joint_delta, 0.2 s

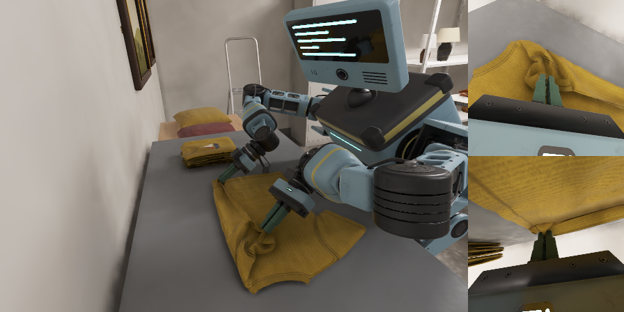R joints 140 33 -110 125 -142 78 -77, 579 -113 34, 80 2 -61, -2 100 1, 3. L joints 142 37 -110 137 44 -102 120, 512 192 45, 76 28 -58, 35 -94 0, 5. Torso joints 250. Base. Camera 675 707 483, -16 -90 -41, -98 20 -6

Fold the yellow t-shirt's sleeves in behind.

R500499500502505502499497 L495492506499515488510502
